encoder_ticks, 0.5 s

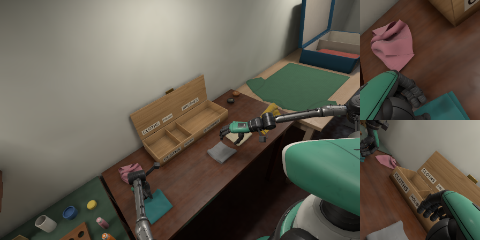R joints 116 79 -122 121 65 -18 23, 518 -200 944, 32 22 -92, 75 54 38, 60, tips 15 10 124, 21 84 125, 4 84 125, -13 85 122, -27 87 109. L joints 80 37 -78 60 70 -69 25, 632 271 823, -35 -1 -94, -94 -4 35, 16, tips 15 -31 124, 21 -62 125, 4 -63 125, -12 -63 122, -28 -65 109. Torso joints 236. Base. Camera 97 329 1692, 65 -40 -65, -62 -77 -15
3366,2943,660,3428,2788,1846,2307,60,15,10,124,21,84,125,4,84,125,-13,85,122,-27,87,109,2959,2473,1158,2725,2848,1266,2336,16,15,-31,124,21,-62,125,4,-63,125,-12,-63,122,-28,-65,109,236,0,0,2048

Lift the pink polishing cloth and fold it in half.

3366,2943,660,3428,2788,1846,2307,60,15,9,124,21,85,125,4,85,125,-13,85,122,-27,87,109,2945,2484,1164,2748,2809,1345,2344,21,15,-29,124,21,-64,125,4,-65,125,-12,-65,122,-28,-68,109,236,0,0,2048
